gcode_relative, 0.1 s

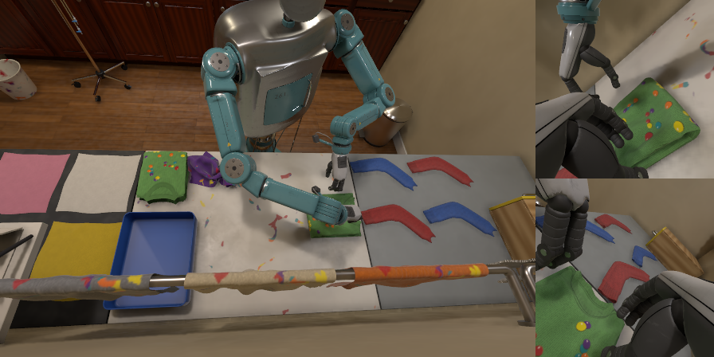R 608 -58 102, 4 9 -100, 40 91 10, 39, tips 15 20 125, 21 73 125, 4 73 125. L 467 0 101, 0 0 -100, -93 37 0, 38, tips 15 -20 124, 21 -73 126, 4 -73 125. Base. Camera 641 -479 905, -34 31 -89, 53 84 9

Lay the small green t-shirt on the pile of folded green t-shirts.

T1 G91 G1 X-0.1 Y-7.2 Z-0.6 A0.0 B0.0 C0.0 S38.2
T2 G91 G1 X0.8 Y-7.0 Z-1.9 A-0.1 B0.0 C3.8 S37.9
